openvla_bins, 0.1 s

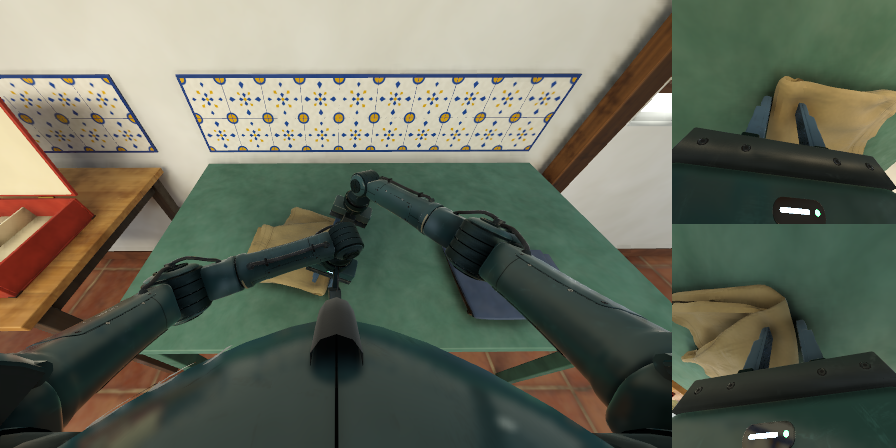R 17 21 737, -27 59 76, 93 36 5, 35. L -34 152 619, -25 57 78, -94 -35 -5, 35. Base. Head 0 48. Camera 1382, 0 -67 -74

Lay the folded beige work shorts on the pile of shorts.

128 128 128 128 127 130 71 127 128 128 129 127 129 66 128 128 128 128 128
